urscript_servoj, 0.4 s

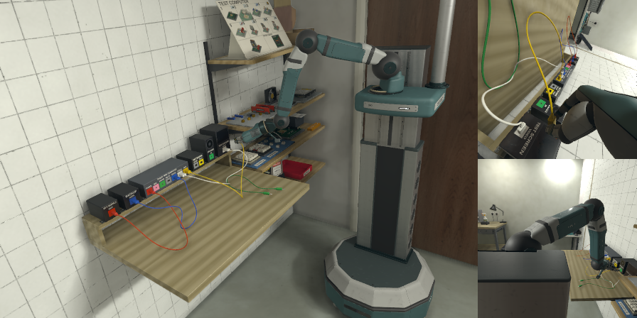R joints 59 62 103 -56 -77, 370 -581 998, -14 -91 -39, 99 -14 -3, 2, tips 16 35 124, 16 59 125, 7 45 63. Torso joints 822. Base. Camera 1559 438 1589, -69 -60 -40, -62 78 -11
servoj([1.0360, 1.0893, 1.7968, -0.9841, -1.3438])
rq_move(249)
set_thumb([0.016, 0.035, 0.124])
set_index([0.016, 0.059, 0.125])
set_middle([0.007, 0.045, 0.063])
set_torso([0.822])
set_base([0.000, 0.000, 0.0000])

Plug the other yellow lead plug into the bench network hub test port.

servoj([1.0019, 1.1132, 1.7258, -0.9366, -1.3445])
rq_move(255)
set_thumb([0.018, 0.048, 0.119])
set_index([0.018, 0.045, 0.120])
